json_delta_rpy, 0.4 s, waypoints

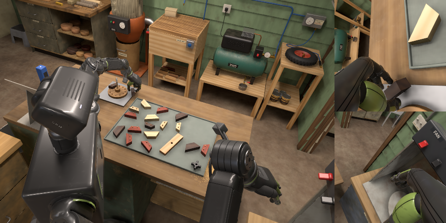R 490 -197 430, 0 0 -100, 100 0 0, 96, tips 15 -12 123, 21 106 124, 4 106 125, -13 107 122, -28 104 102. L 261 791 37, -21 21 -96, -98 -1 21, 19, tips 15 -23 125, 15 -70 126, 6 -44 74, -10 -41 66, -21 -39 60. Base. Camera 185 -458 991, 18 72 -67, 98 -19 7

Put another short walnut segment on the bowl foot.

{"right": {"position": {"x": -0.1, "y": -0.1, "z": 0.0}}, "left": {"position": {"x": 0.0, "y": 0.7, "z": -3.0}, "rotation": {"roll": 0.1, "pitch": 0.0, "yaw": 0.0}, "grip": 0.13, "thumb": {"thumb_x": 0.0, "thumb_y": -6.0, "thumb_z": 0.0}, "index": {"index_x": 0.0, "index_y": 7.0, "index_z": 0.0}, "middle": {"middle_x": -0.1, "middle_y": 0.1, "middle_z": 0.0}, "ring": {"ring_x": -0.1, "ring_y": 0.0, "ring_z": 0.1}, "little": {"little_x": 0.3, "little_y": 0.0, "little_z": 0.1}}}
